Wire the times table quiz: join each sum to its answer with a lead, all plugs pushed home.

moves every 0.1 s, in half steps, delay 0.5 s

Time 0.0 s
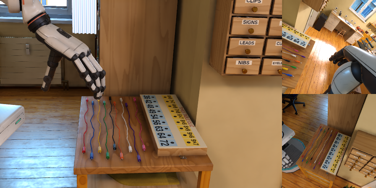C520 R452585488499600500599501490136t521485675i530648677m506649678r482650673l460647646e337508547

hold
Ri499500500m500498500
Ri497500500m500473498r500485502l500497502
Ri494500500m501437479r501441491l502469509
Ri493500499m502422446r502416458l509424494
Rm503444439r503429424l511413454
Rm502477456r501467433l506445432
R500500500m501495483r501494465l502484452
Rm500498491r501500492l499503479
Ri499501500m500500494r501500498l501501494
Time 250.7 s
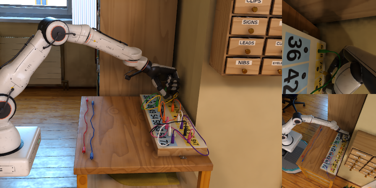C520 R546647639553570452568499573000t525554654i526579657m509564589r485561580l469560572e415561585

R498490501t500513493
R493490504
R490494506
R490498506
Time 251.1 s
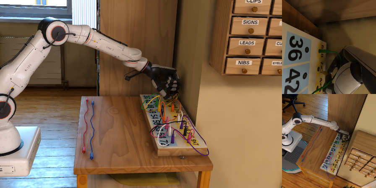C520 R546647639553570452568499573000t525554654i526579657m509564589r485561580l469560572e415561585

R491502504
R493506502t502513494i503486493
R494506500
R491502502
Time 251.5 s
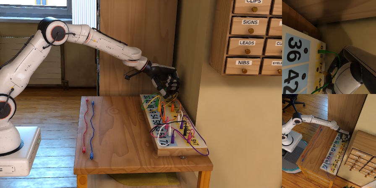C520 R545646640553570452568499574000t525554654i526579657m509564589r485561580l469560572e414561585

R489498503
R486500507
R483500510
R482502512
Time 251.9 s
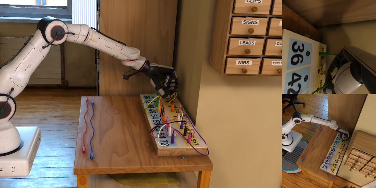C520 R544647641553570452568499574000t525554654i526579657m509564589r485561580l469560572e414561586

R482506512
R486508505t503514493i502485491
R495510497
hold
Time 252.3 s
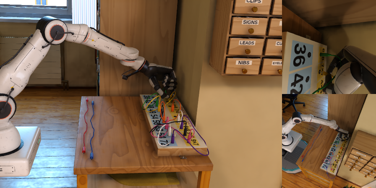C520 R542647642553570452568499573000t525554655i527578657m509564589r485561580l469560572e413561586

R499508496
hold
R497506497
hold
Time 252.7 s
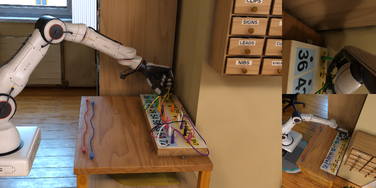C520 R539647645553570452568499574000t523554655i527579658m509564589r485561580l469560572e412560587

hold
R501502498t503514493
R500504500t503510495i502490494m500499503r500499502l501499502
R500502500t502502498i500498497m500499508r501497509l502496505
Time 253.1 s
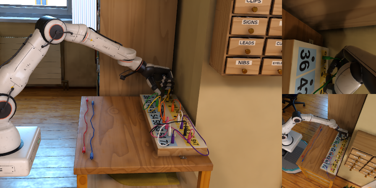C520 R540648644553570452568499574000t523554655i526579658m509564589r485561580l469560572e412560587

R499500498t501497500i499504499m500496512r500497507l501498507
Rt502496500i499505499m500498511r500498510l500498505
R499496498i499505500m500500505r500499507l500499503
Rm499500503r500498504l500500502
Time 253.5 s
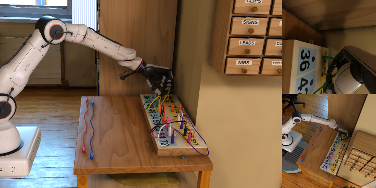C520 R540648644553570452568499574000t523553655i526579658m509564589r485561580l469560572e412561587

R501490498i500500501m499501503r500500502l501500502
R503476495i500499500r500500501l501500502
R504464491t499504500i500497500l501499504
R502470492t500505500i501494499m500501501
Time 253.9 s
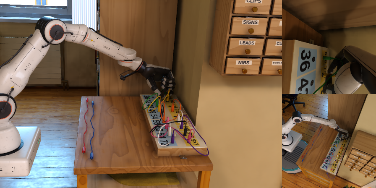C520 R540649644553570452568499574000t524551654i526582656m509560601r486558588l469557579e412561587

R501486498t500505500
Rt500503500i501495500
R498500499t500503500i500495500
R497502497t500503500i500495500
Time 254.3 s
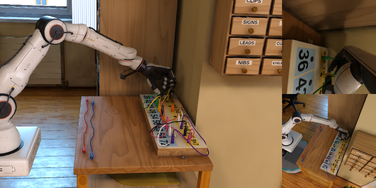C520 R540646644553570452568499574002t525549654i525584657m509561604r486557593l470556582e412560587

R499504498t500504500i499500500
R499512498t500502499i500497498
R497522495t502507496i502492495m500500497r500501497l500501497
R498524493t503511494i503487493m500499495r500500496l501500496
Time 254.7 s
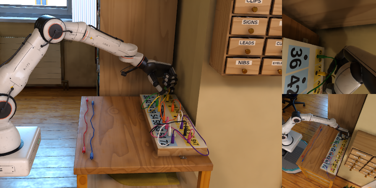C520 R541643644553570452568499573000t525554654i526579657m509561605r486557594l470555585e412560586

R498526491t504512494i503485492r500500496l501501496
R498526491m500500495r500500496l501501496
R498526493m500500495r500500496l501501496
R496526493r500501496
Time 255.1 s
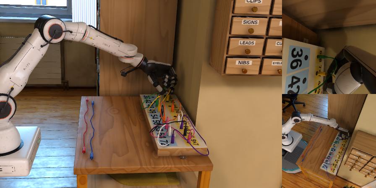C520 R541644644553570452568499573000t523556655i526578657m509562605r486557594l470555585e412560586

R496526493m500500496r500501496l500501497
R496524491m500500496r500501496l500501497
hold
R499508496m500501496r499501497l500501497
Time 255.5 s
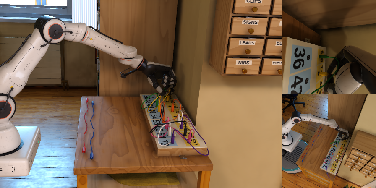C520 R541645644554570453568498574000t521557652i526578657m509561600r486557589l470556580e412560586

R500500500
R499498502r499502498
Rm500502498r500502498l500501499
hold
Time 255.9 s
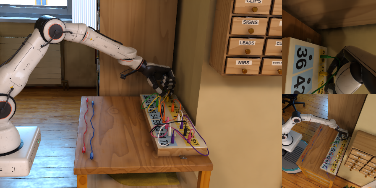C520 R540646643554570453568498574000t521557652i526578657m509561594r486558584l470558576e412560586

hold
R501498498t505511496i503487492m500500501r499501500l501499501
Rt504504498i501495495m500500503r500498503l500500503
R501496498t503496501i500504498m500499509r500498507l502496507
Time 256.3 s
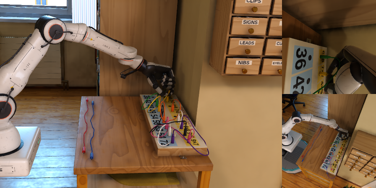C520 R540646644553570452568499573000t521556653i526578658m509562590r486559581l469559573e412560586

R498494499t502493501i498507499m500496513r500497512l501498506
R490482508502502501500t502492502i499508501m500499506
R479466517i499504501m500500503l500499502
R471440524502504501500t500498501m500500503r500500503l500500502
R467422524502510501500t500501500m500499505l500500502
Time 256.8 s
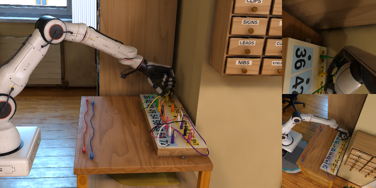C520 R541646644553570452568499574000t522556653i526578657m509564591r486559582l469559574e412560586

R463408513503522503500m500500503l500500502
R459406491507534506500m500501502l500500502
R452440453510542509500
R449476419510550509500l501500502
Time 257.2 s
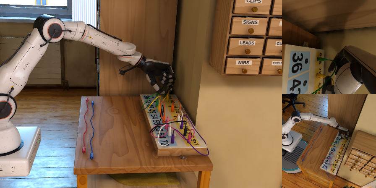C520 R538641646552570452569498573004t525548655i525585657m509562600r486557592l469556580e411559586

R450494404513558507500
R454498405514564508500l501499501
R459500413515568506500
R462500416515572504500
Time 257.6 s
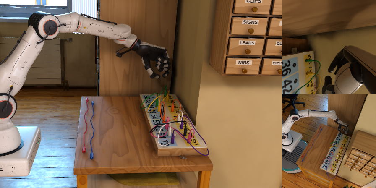C520 R529622647541574447581497559003t525549655i525585657m509561604r486557594l469556583e406556587

R463500418516574502500
R465500421516574500500
R464502423515576498500
R466500425514576495500
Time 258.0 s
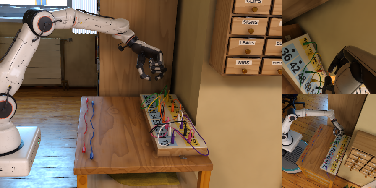C520 R517622627513582445598497519003t525549655i525585657m509561605r486557594l470556584e402553582

R465500427515576491500
R463500426513578489500
R461502426509578488500
R462502430508576486500
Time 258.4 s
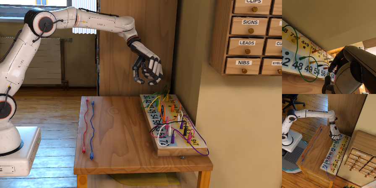C520 R508622611486590459593498464003t525549655i525585657m509561605r486557594l470555584e404553580

R460500430506576485500
R458500429504576485500
R458502429500576484500
R456502429496576484500
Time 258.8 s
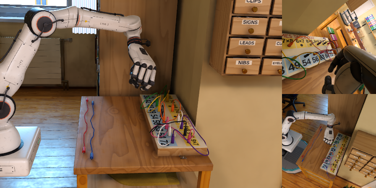C520 R500623597477596483558499419003t525549655i525585657m509561605r486557594l470555584e405552576

R453502426494576484500
R452504423492574483500
R450504423489572487500
R446504420488572489500
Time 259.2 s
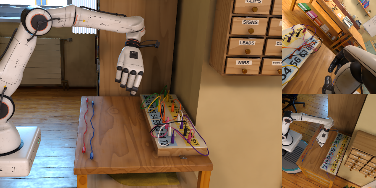C520 R492623583486599500505501400003t525549655i525585657m509561605r486557594l470555584e404549569

R444504413488568491500
R441510408487564493500
R443524409487556495500
R444542407486550496500
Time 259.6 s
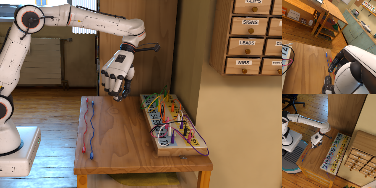C520 R483624568501600501451501413003t525549655i525585657m509561605r486557594l470555584e400546563

R449564417488544499500
R456578429490536499500
R467588446492522500500
R477586463496510501500
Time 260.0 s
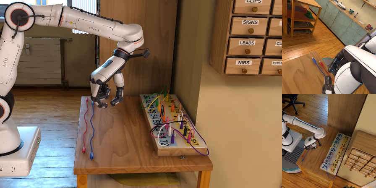C520 R472626549508599490416502446003t525549655i525585657m509561605r486557594l470555584e394543556

R485572478
R491550487
R495526495
hold
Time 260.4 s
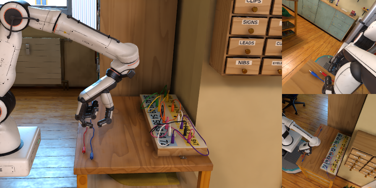C520 R462641531506598480404501473003t525549655i525585657m509561605r486557594l470555584e392542552

hold
R499498498
R500502492
R502506484500502500500
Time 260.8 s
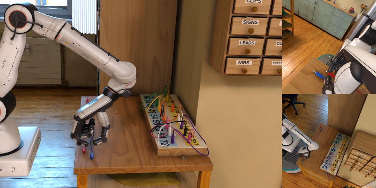C520 R459655527505598479403500476003t525549655i525585657m509561605r486557594l470555584e397544551

R505510481
R505514481500502500500
R502518486
R501520490
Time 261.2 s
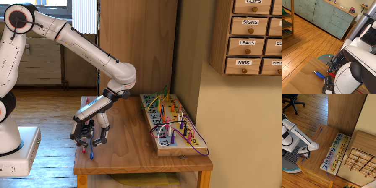C520 R459656526505598479403500476003t525549655i525585657m509561605r486557594l470555584e397544551

R499518496
R498512499
R500508500501500498500
R500506500t500502500i501497500
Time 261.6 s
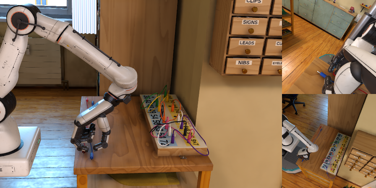C520 R461658523505598479403500477003t525549655i525585657m509561605r486557594l470555584e400545550

Rt500505500i501495500
hold
Ri500495500
Rt500500499i500498499r500500499
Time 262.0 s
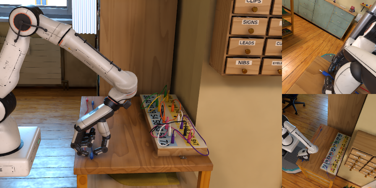C520 R461662522505598479403500477003t525549655i525585657m509561605r486557594l470555584e402546549

Rt500504497i501494497m500500497r500501496l500501497
Rt501508495i502491494m500500495r500500496l501500496
Rt501509496r500500496l501501496
Rt501510496i501491495m500500495r500500496l501501496
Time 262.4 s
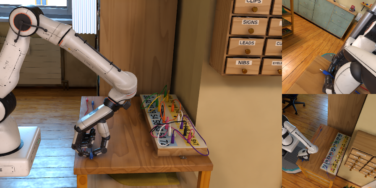C520 R461663522505598479403500477000t525553655i526581657m509561605r486557594l470555584e402546549

Ri501491496m500500496r500500496
R498500499m500500496r500501496l500501497
R498502499t502509496m500500496r500501496l500501497
Rm500500496r500501496l500501497
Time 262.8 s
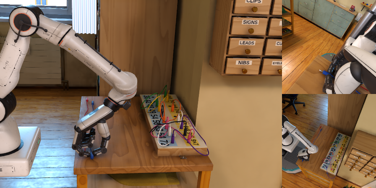C520 R461663522505598479403500477000t525553653i526579656m509562601r486557591l470556581e402546549

Rm500500496r500501496l500501497
Rm500501496r499501497l500501497
hold
Rm500502498r499502498
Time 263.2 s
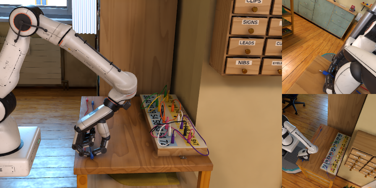C520 R461663522505598479403500477000t524554654i526579656m510562596r486557586l470557577e402546549

hold
hold
R500482500t502511495i502489494r500502499
R501460502t502512495
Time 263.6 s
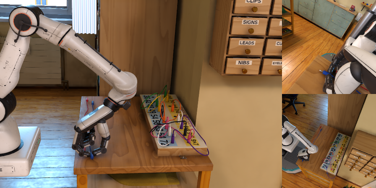C520 R461663522505598479403501477000t524554653i526579656m510562591r486558581l469559573e402546549

R512440516504494501500i502488494
R525432529506484502500
R538428543507474504500t502512494
R545428551509468504500
R547430551511462505500
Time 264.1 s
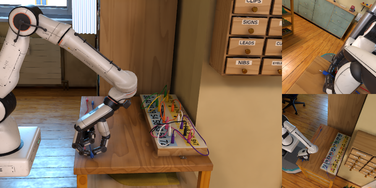C520 R461660522505598479403501477000t524554654i526579656m510564589r486561580l469559573e401546549

R545434549513456507500
R542440546514450510500
R540444544513446512500
R541450542513442512500
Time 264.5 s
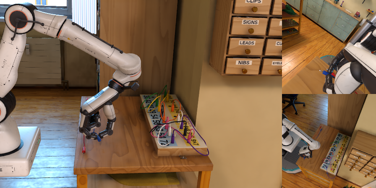C520 R467646530506599485407500464000t524554654i526579656m510564589r486561580l469559572e398544551

R542456544513440514500
R540464544511440515500
R542472544508440517500
R542482544506440516500
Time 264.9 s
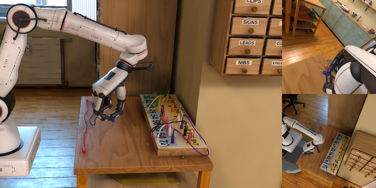C520 R477632541503600497425500434000t524554654i526579656m510564589r486561580l469559572e398544554

R542486546506440518500
R541490548504440517500
R541496548500438516500
R541500550497436518500
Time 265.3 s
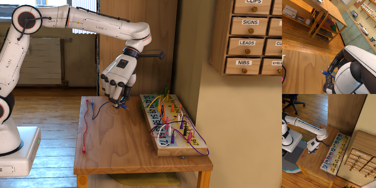C520 R485623551490599504461500408000t524554654i526579656m510564589r486561580l469559572e400545557

R539500549497438518500
R539500549494438515500
R536500551492440514500
R537500555490438514500
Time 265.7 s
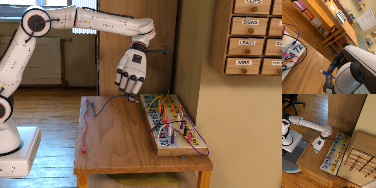C520 R495620562472596496511499401000t524554654i526579656m510564589r486561580l469559572e407549563

R539502556489438512500
R539500556489440510500
R540500560487440509500
R542502562486442507500
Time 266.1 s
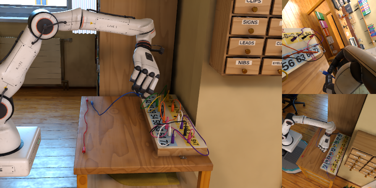C520 R502620571465591479549500413000t524554654i526579656m510564589r486561580l469559572e410552568

R543502565484442504500
R546502568485446502500
R551502573487450501500
R557500577488454499500
